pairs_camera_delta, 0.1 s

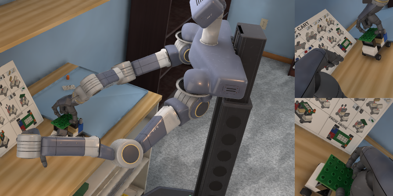R -336 92 1627, -11 84 53, -85 -36 38, 30, tips 16 16 108, 16 78 109, 7 45 63, -10 43 56, -22 42 50. L -371 181 1379, 2 62 78, 42 71 -57, 96, tips 15 12 123, 21 -106 124, 4 -106 125, -13 -107 122, -28 -104 102. Base. Camera 1098, 11 -84 -53

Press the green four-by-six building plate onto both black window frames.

R: position x=+1 y=-3 z=-2 grip=-15 thumb thumb_x=+1 thumb_y=+9 thumb_z=-2 index index_x=+1 index_y=-9 index_z=-2 middle middle_x=+0 middle_y=-1 middle_z=+1 ring ring_x=+0 ring_y=+0 ring_z=+0 little little_x=+0 little_y=+0 little_z=+0 | L: position x=+0 y=+0 z=+0 | base forward=+0 left=+0 turn_left=+0.0
